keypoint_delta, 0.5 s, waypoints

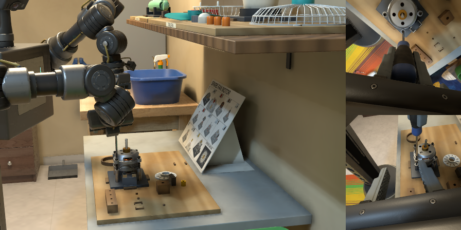R -185 319 1254, -23 47 85, 95 -7 29, 52. L -180 306 1395, 0 100 0, 67 0 -75, 29. Base. Camera 558, 0 22 97, 100 1 0

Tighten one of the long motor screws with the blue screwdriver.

R500500500 L500506500488500535512500464 B500500500
